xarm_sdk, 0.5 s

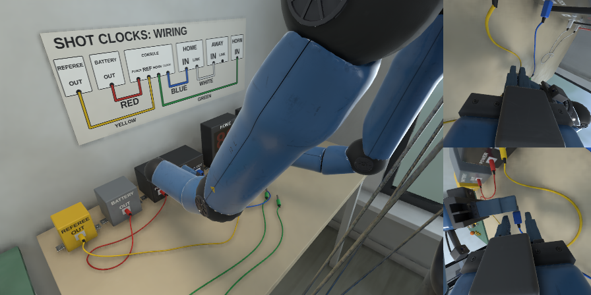R 519 -8 73, 37 65 -66, 0 -71 -70, 34. L 557 5 71, 0 -71 -71, 0 -71 71, 7. Base. Camera -5 448 640, 63 -61 -49, -71 -71 -3
right.set_servo_cartesian([518.9, -7.5, 73.1, -133.1, -15.4, -15.9])
right.set_gripper_position(307)
left.set_servo_cartesian([557.0, 5.3, 70.6, 134.9, 0.0, -0.1])
left.set_gripper_position(63)
base.move(0.0, 0.0, 0.0)

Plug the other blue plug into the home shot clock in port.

right.set_servo_cartesian([518.9, -5.8, 71.4, -133.1, -15.4, -15.6])
right.set_gripper_position(0)
left.set_servo_cartesian([556.3, 5.0, 70.7, 134.9, 0.0, -0.1])
left.set_gripper_position(216)
base.move(0.1, -0.1, 0.0)
